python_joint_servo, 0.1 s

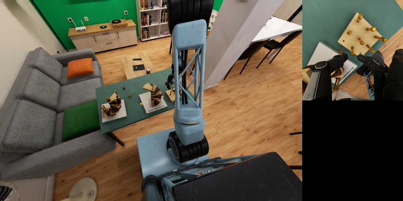R joints -1 31 -23 122 23 31 99, 572 -170 894, 0 0 -100, -74 -67 0, 27, tips 0 -26 176, 30 122 160, 0 24 178, -30 123 159. Torso joints 499. Base. Camera 9 185 1639, 54 -14 -83, -25 -97 0
arm.servo_j([-0.016, 0.541, -0.400, 2.136, 0.406, 0.533, 1.724])
arm.gripper.move(0.027)
arm.move_thumb(0.000, -0.026, 0.176)
arm.move_index(0.030, 0.122, 0.160)
arm.move_middle(0.000, 0.024, 0.178)
arm.move_ring(-0.030, 0.123, 0.159)
torso.move(0.499)
base.move(0.000, 0.000, 0.000)

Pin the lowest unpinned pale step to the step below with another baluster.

arm.servo_j([-0.010, 0.556, -0.390, 2.137, 0.416, 0.518, 1.718])
arm.gripper.move(0.022)
arm.move_thumb(0.000, -0.022, 0.176)
arm.move_index(0.030, 0.126, 0.156)
arm.move_middle(0.000, 0.020, 0.178)
arm.move_ring(-0.030, 0.124, 0.157)
